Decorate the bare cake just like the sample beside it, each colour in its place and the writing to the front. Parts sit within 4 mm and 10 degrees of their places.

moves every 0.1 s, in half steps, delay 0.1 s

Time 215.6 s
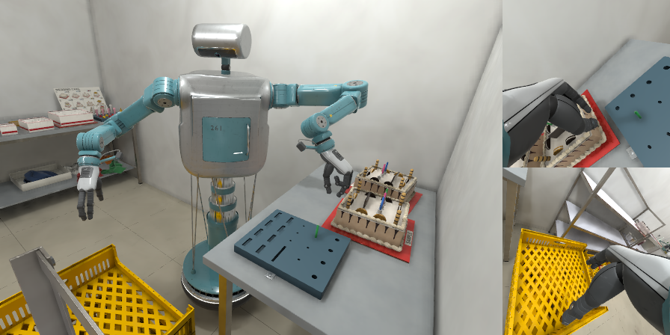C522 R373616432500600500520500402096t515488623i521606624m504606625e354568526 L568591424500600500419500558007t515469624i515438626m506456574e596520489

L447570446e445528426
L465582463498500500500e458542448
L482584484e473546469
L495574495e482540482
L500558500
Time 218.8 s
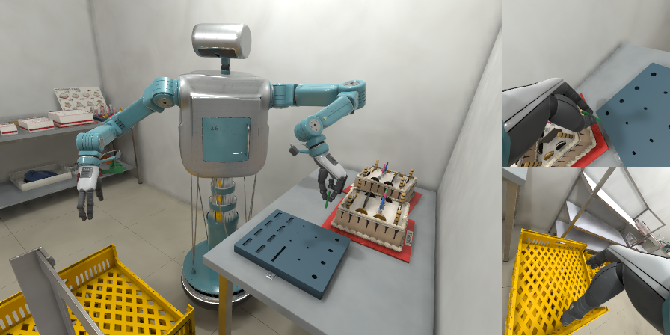C522 R373616432500600500520500402096t515488623i521606624m504606625e354568526 L569586425500600500420500559000t515463624i516446626m506456566e597517491

L568448567500504500500e550494604
L573462572e546506613
L576472573502504500500m500499499
L576480575
L577486577502504500500
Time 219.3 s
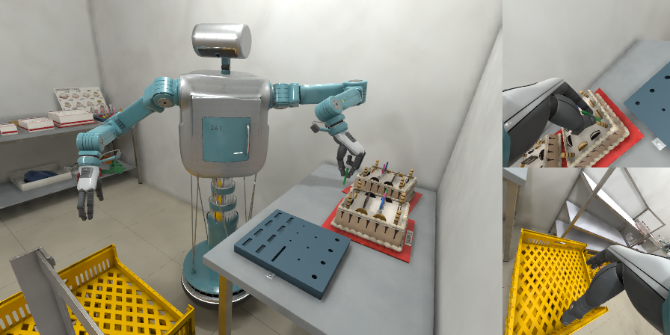C522 R373616432500600500520500402096t515488623i521606624m504606625e354568526 L588576444500600500422500562000t515463624i516446626m506455563e608520521

L577492579500504500500
L579498579500504500500
L579502579
L579504577502502500500
L579506577502504500500e466558596
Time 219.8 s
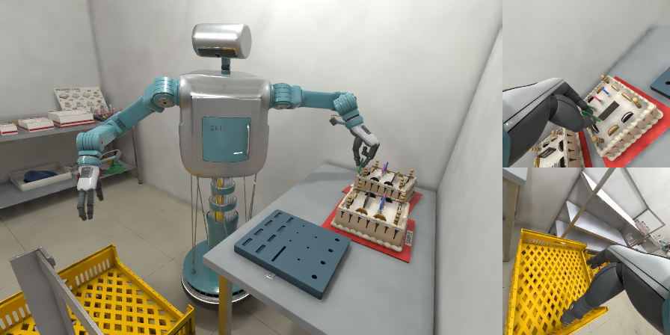C522 R373616432500600500520500402096t515488623i521606624m504606625e354568526 L609575465500600500424500565000t515463624i516446626m506455563e606535552

L579508579500504500500e460556585
L579510577500504500500e459546573
L577512577e459536564
L577514577502504498500e461528554
L577518577e465520545
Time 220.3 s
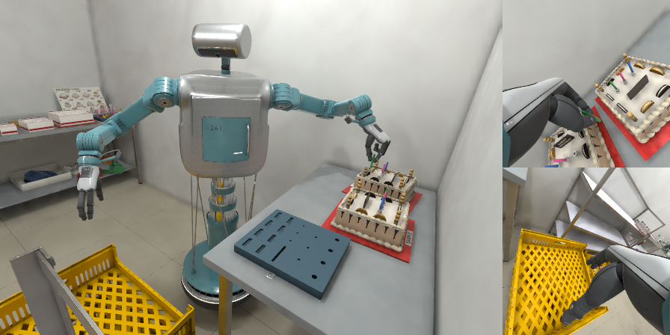C522 R373616432500600500520500402096t515488623i521606624m504606625e354568526 L629578485500600500426500567000t515463624i516446626m506455563e595546571

L579520577500502500500e469518536
L574526574500502500500e474514528
L569532569e480510521
L560536558e485512514
L547540547500502500500
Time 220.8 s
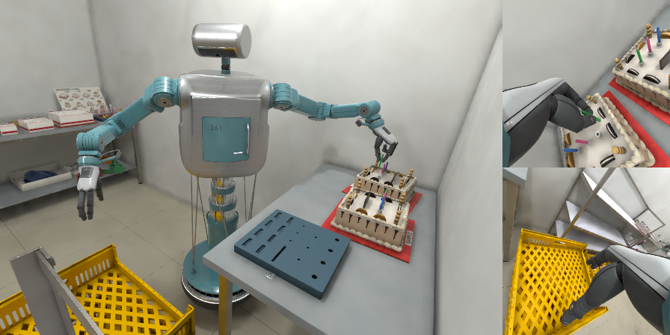C522 R373616432500600500520500402096t515488623i521606624m504606625e354568526 L650587505500600500427500568000t515463624i516446626m506455563e588550578

L532542532
L518542518
L508532507
L502518502
hold
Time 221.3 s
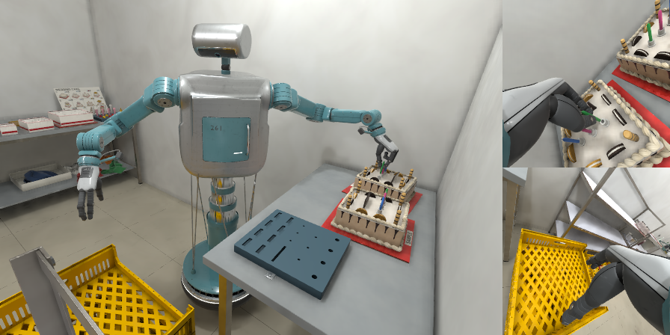C522 R373616432500600500520500402096t515488623i521606624m504606625e354568526 L653594509499600500428500569000t515463624i516446626m506455563e587551579

hold
hold
L498502498
L498506498
L498510498
L500510498
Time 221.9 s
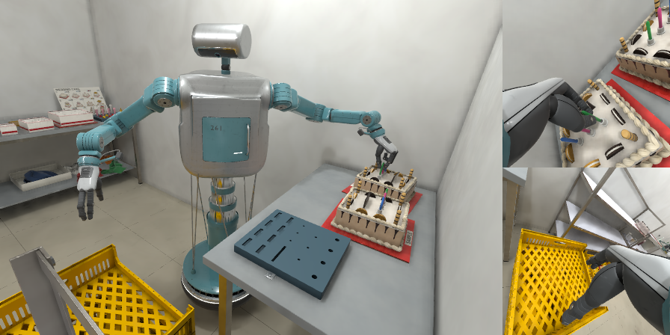C522 R373616432500600500520500402096t515488623i521606624m504606625e354568526 L653596509500600500428500569000t515463624i516446626m506455563e587552579

L500510498
L498512500
L498512500
L498512500
L500512500
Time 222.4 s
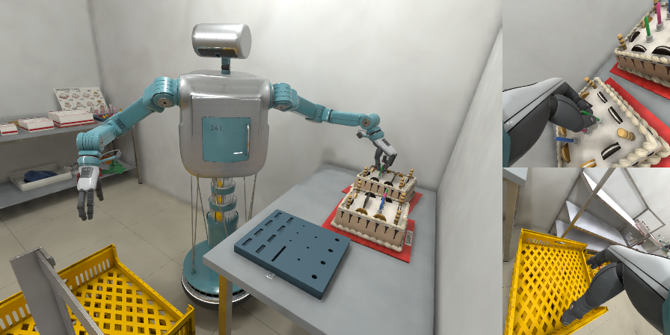C522 R373616432500600500520500402096t515488623i521606624m504606625e354568526 L652599509500600500428500569000t515463624i516446626m506455563e587552579

hold
hold
Lt503491497
hold
Lt502492497i501508497
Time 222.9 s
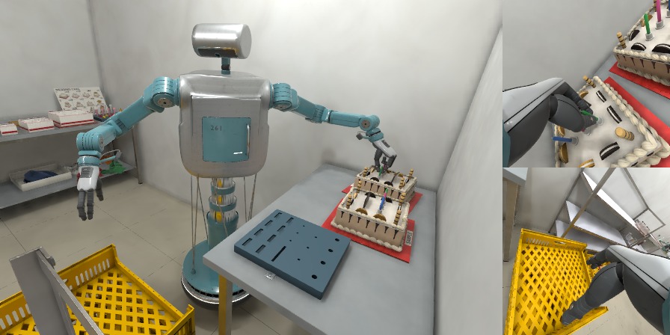C522 R373616432500600500520500402096t515488623i521606624m504606625e354568526 L652600509500600500428500569000t516463624i516446626m506455563e587552579

Lt500496499i500504499
Lt499500500i500499500
Lt499501500
Lt500502500i500498500
L500496500t500502500i500498500
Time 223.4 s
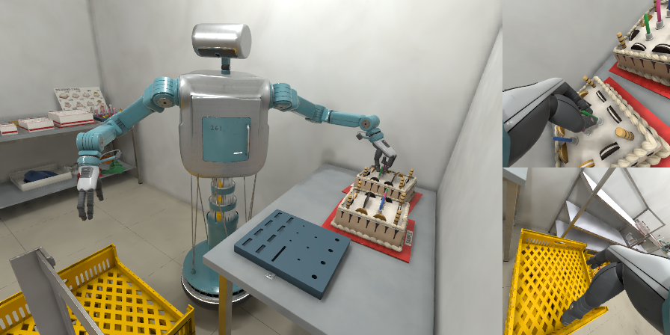C522 R373616432500600500520500402096t515488623i521606624m504606625e354568526 L652600509500600500428500569000t515465624i516444626m506455563e587552579

L500492500t500504500i499496500
L500480500t500509500i499490499m500502503e498502500
L500468500t500514500i499485499m500503505
L501450504500498498500t500513500i499485500m500501507
L500436510i500490500
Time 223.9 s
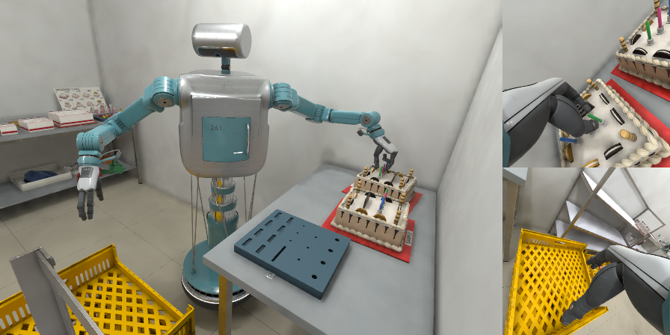C522 R373616432500600500520500402096t515488623i521606624m504606625e354568526 L652591509500600500427500568021t515479624i515428625m506457569e587551579

L505434530500500500500m500499506e498488509
L509440551e492492512
L512454561e489494515
L511464559e489492515
L510474547e492496510
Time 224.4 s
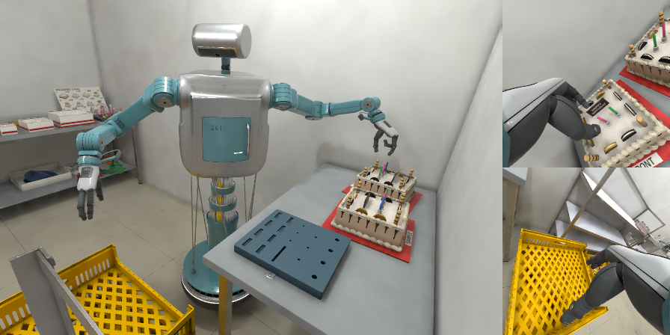C522 R373616432500600500520500402096t515488623i521606624m504606625e354568526 L655578521500600500427500569025t514481624i515426625m506457574e585549583

L508480535m500500501
L505488523
L503494512
L501498504
hold
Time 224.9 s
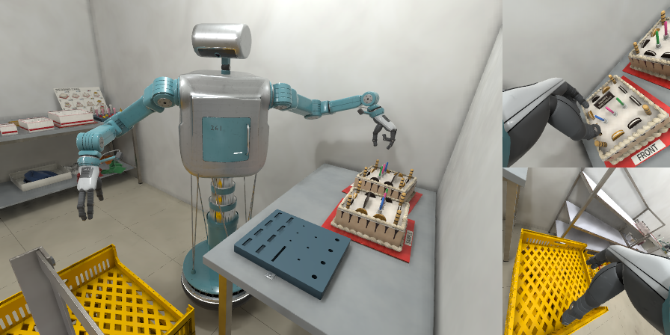C522 R373616432500600500520500402096t515488623i521606624m504606625e354568526 L656575527500600500427500569025t514481624i515426625m506457574e584548584

hold
hold
hold
hold
hold
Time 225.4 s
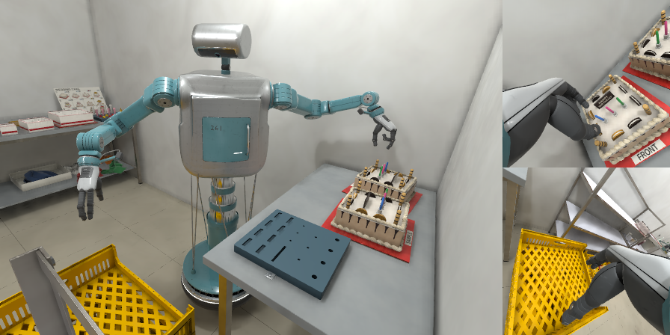C522 R373616432500600500520500402096t515488623i521606624m504606625e354568526 L656575527500600500427500569025t514481624i515426625m506457574e584548584

hold
hold
hold
hold
hold
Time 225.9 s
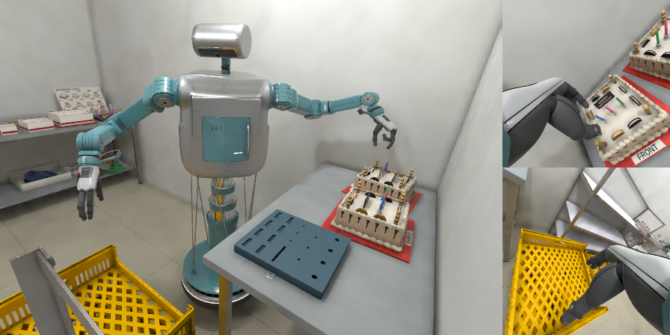C522 R373616432500600500520500402096t515488623i521606624m504606625e354568526 L656575527500600500427500569025t514481624i515426625m506457574e584548584

done
